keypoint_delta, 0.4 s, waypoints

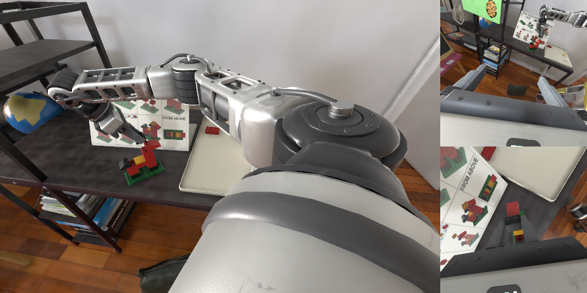R -258 364 443, 39 88 26, 56 0 -83, 31. L -436 250 -303, -9 34 94, 99 -4 11, 110. Base. Head -62 43. Camera 525, 0 68 74, 100 0 0

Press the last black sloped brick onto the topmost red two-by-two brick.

R490528496520501473485501523 L500500500 B500500500
